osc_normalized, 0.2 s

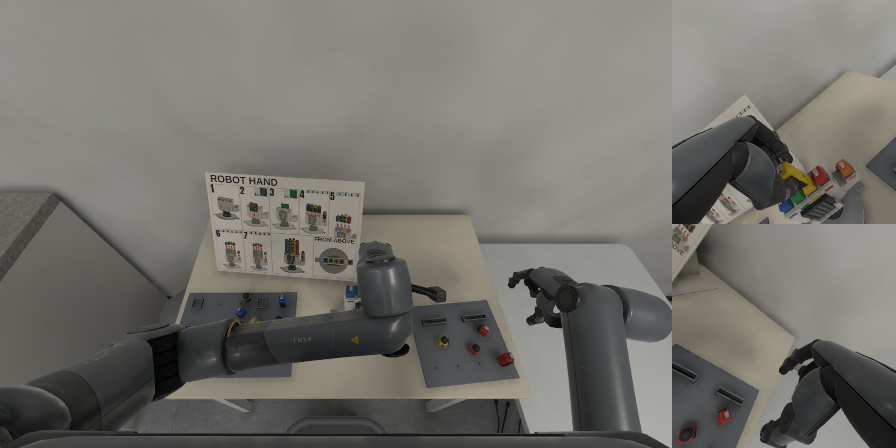R 390 -420 173, -1 1 -100, 100 -1 -1, 46, tips 17 4 124, 27 89 125, 6 44 74, -13 40 66. L 421 -88 224, 2 0 -100, -100 4 -2, 18, tips 16 -29 123, 25 -64 124, 6 -64 124, -14 -42 56. Base. Head 0 53. Camera 125 0 801, 61 0 -79, 0 -100 0

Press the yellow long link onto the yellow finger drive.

[0.000, 0.000, 0.000, 0.000, 0.000, 0.000, 0.04, 0.000, 0.000, 0.000, 0.000, 0.000, 0.000, 0.000, 0.000, 0.000, 0.000, 0.000, 0.000, 0.004, -0.001, -0.012, 0.003, 0.015, 0.041, 0.92, 0.000, 0.000, 0.000, 0.000, 0.000, 0.000, 0.000, 0.000, 0.000, 0.000, 0.000, 0.000, 0.000, 0.000, 0.000, 0.000, 0.000]
